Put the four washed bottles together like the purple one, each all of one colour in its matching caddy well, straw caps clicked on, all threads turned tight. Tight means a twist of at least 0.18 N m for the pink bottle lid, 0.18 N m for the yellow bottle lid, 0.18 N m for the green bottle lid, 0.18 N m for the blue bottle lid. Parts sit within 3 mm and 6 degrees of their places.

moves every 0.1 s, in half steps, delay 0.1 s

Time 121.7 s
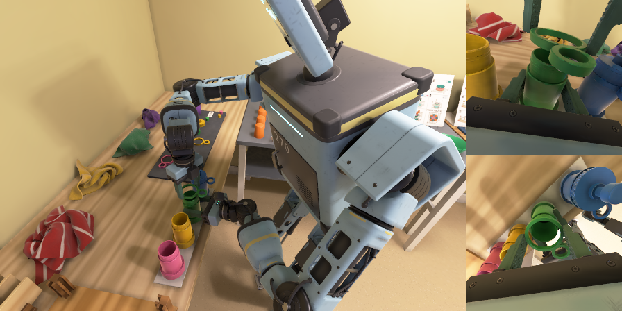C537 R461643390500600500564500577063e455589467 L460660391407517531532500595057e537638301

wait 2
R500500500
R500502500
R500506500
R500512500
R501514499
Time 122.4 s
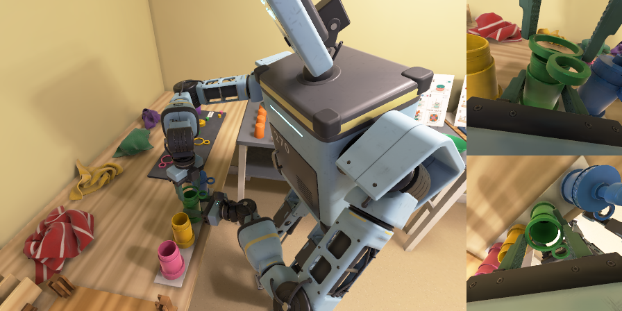C537 R461645390500600500564500577063e455589467 L460660391407517531532500595057e537638301

R501512499
R500516500
R500524500
R500526500
R500520500
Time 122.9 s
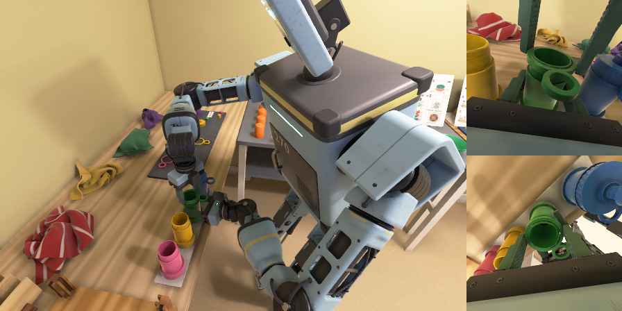C537 R461649390500600500564500577063e456592467 L460660391407517531532500595057e537638301

R500510500
R500504500
hold
hold
R500502500500500500515
hold
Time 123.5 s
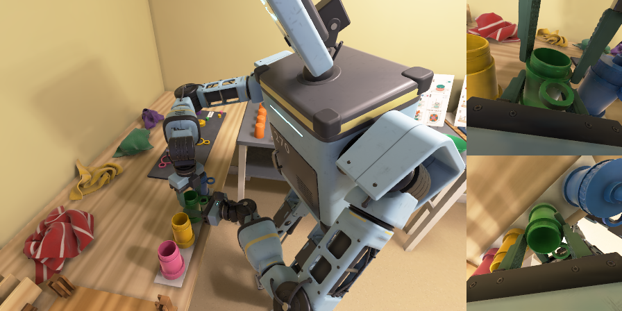C537 R461652390500600500564500577063e456593466 L460660391407517531532500595057e537638301

hold
hold
R500490500
R500476500e497480500
R499464501500504500500
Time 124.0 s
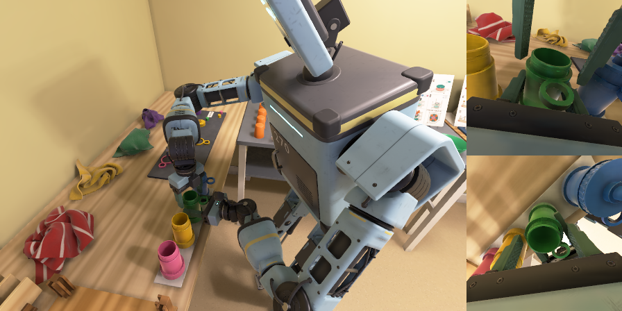C537 R461651390501600500563500577078e456593467 L460660391407517531532500595057e537639301

R496458504500514500500
R488458516500530500500
R474460537500544500500
R459468556500548500500
R445480574501548499500
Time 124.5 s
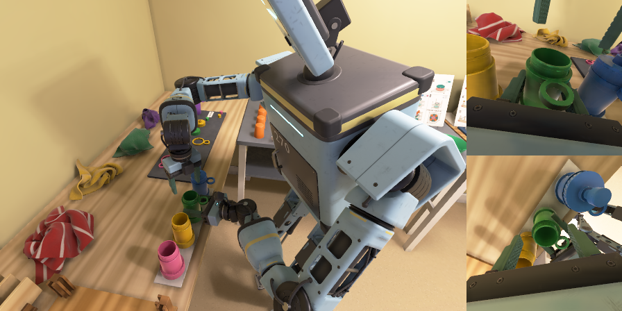C537 R457640396500600499581500558078e456587471 L460660391407517531532500595057e537638301

R439492582501546499500
R442502582500544500500
R449508584501546501500e528490567
R454508590501552501500
R462506596500554500496
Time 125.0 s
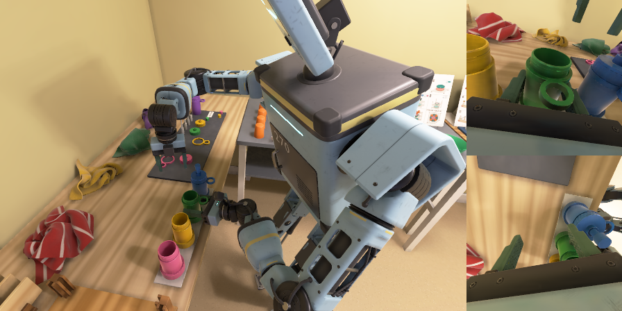C537 R442639418500600500599500516078e462585490 L460660391407517531532500595057e537638301

R472508600500552500500
R480508604500550500500
R489508604501548499500
R496508603501544499500
R500508602500542500500
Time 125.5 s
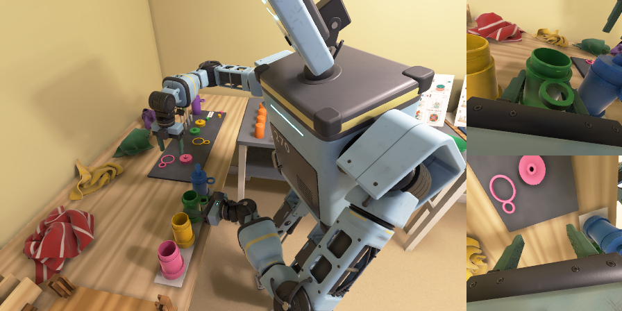C537 R436641447501600500595500468074e475583510 L460660391407517532532500595057e537638301

R504508604500540500500
R509508605500540500500
R512508603501542501500
R514508603503544500500
R516508604501544499500
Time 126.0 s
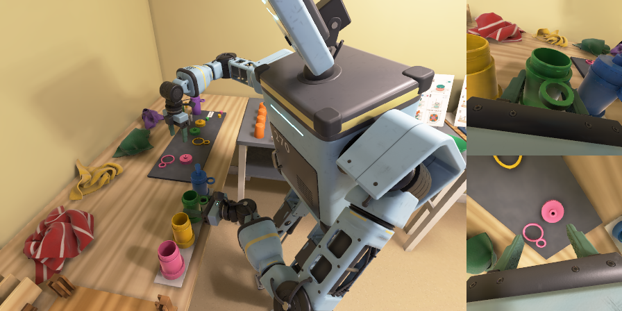C537 R438643479500600500571500430074e496578528 L460660391407517532532500595057e537638301

R513508604500544500500
R513510604500540500500
R514510603500536500500
R514514603500536500500e549488518
R514518603500538500500e542496514
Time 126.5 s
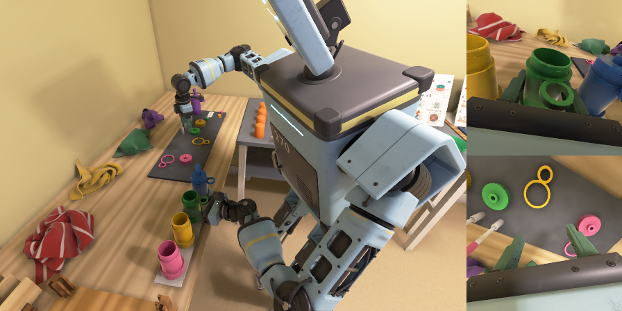C537 R442646508500600500540500408074e512572535 L460660391407517532532500595057e537638301

R513522598500542500500e532494509
R512530594501550499500
R512538576501552499500
R507538553501550501500
R505534530501540501500
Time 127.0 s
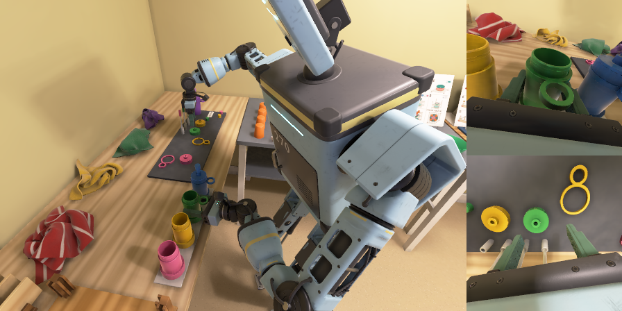C537 R445654529500600500499500400074e516571536 L460660391407517531532500595057e537638301

R504526513500528500500
R500514503500516500500
R500506500
hold
hold
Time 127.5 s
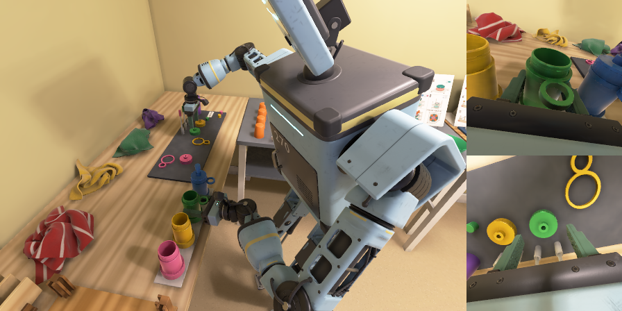C537 R446659532500600500481500402074e516572536 L460660391407517531532500595057e537638301

R500516503
R500534503
R499548501
R499552501
R501542501
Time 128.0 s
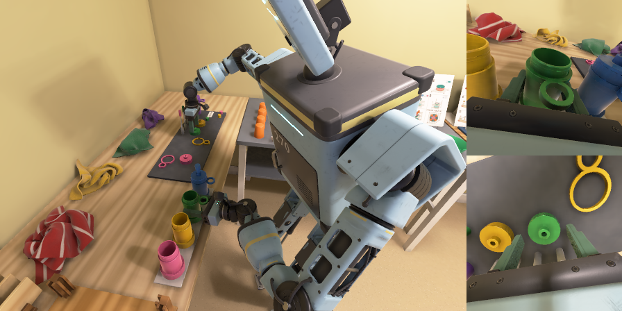C537 R446667533500600500481500402074e513573535 L460660391407517531532500595057e537638301

R503530500
R500514500
hold
R500500500
R500500500500500500480
hold
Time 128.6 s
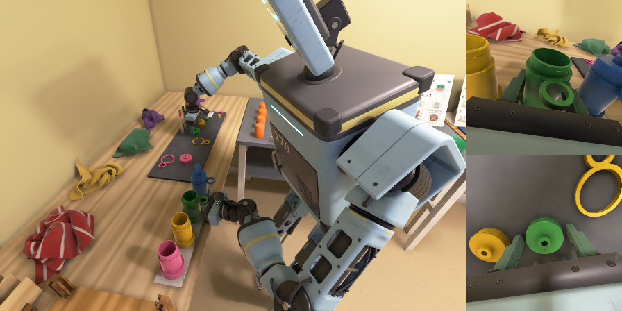C537 R446672533500600500481500402074e510575534 L460660391407517531532500595057e537638301

hold
hold
hold
R500500500500500500493
hold
R500500500500500500504
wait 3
R500484500
R499464499
